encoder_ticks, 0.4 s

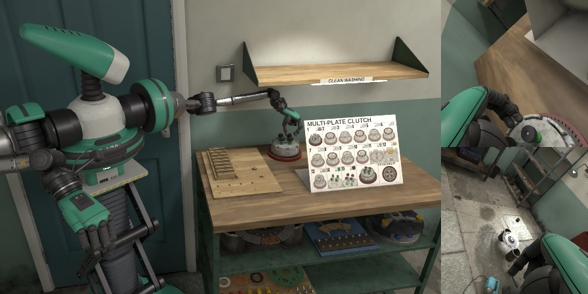R joints 112 71 -98 124 69 -63 48, 485 -202 278, 13 2 -99, 97 21 13, 5, tips 15 32 125, 16 61 126, 7 43 74, -10 40 66, -21 39 59. L joints -40 65 69 49 68 -58 -11, 163 878 123, -1 -1 -100, -59 -81 1, 27, tips 15 -25 124, 24 -68 125, 6 -68 126, -10 -41 65, -22 -40 58. Torso joints 315. Base. Camera 1076 -389 801, -67 59 -44, 66 75 0
3326,2856,938,3464,2834,1335,2590,5,15,32,125,16,61,126,7,43,74,-10,40,66,-21,39,59,1593,2791,2830,2603,2822,1384,1925,27,15,-25,124,24,-68,125,6,-68,126,-10,-41,65,-22,-40,58,315,0,0,2048

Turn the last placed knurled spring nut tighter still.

3326,2855,938,3464,2834,1335,2590,5,15,33,125,16,61,126,6,43,74,-10,40,66,-21,39,59,1570,2847,2730,2619,2548,1309,2610,28,14,-25,124,24,-68,125,6,-68,126,-10,-40,66,-22,-40,59,315,0,0,2048
